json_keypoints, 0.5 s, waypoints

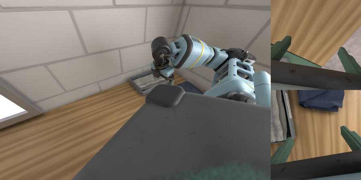R 273 -477 1043, -11 -32 -94, -97 24 3, 108. L 359 365 965, -1 0 -100, -100 0 1, 108. Base. Head -50 45. Camera 132 -62 1379, 45 -54 -71, -77 -64 0
{"right": {"points": [286.4, -439.1, 1155.6, 335.6, -492.5, 1040.6, 211.1, -461.3, 1044.5]}, "left": {"points": [359.3, 364.6, 1085.5, 294.6, 365.2, 965.9, 422.7, 364.9, 965.1]}, "base": [0.0, 0.0, 0.000], "head": [-0.872, 0.787]}

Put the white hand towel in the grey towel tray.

{"done": true}
